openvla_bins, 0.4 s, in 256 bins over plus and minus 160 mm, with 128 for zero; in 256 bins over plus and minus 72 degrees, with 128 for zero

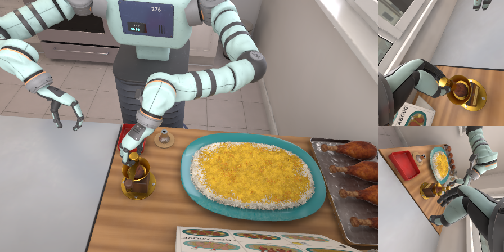R -337 -3 690, -6 92 38, 100 8 -2, 34, tips 13 16 104, 18 63 105, 4 63 105. L -150 82 678, -7 66 75, 61 -56 56, 18, tips 13 -25 104, 18 -56 106, 3 -54 105. Base. Camera 728, 7 -66 -75

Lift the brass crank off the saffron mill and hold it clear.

128 128 128 128 128 128 108 128 128 128 128 128 128 128 128 128 128 127 127 133 88 83 8 127 129 128 128 128 128 128 128 128 128 128 128
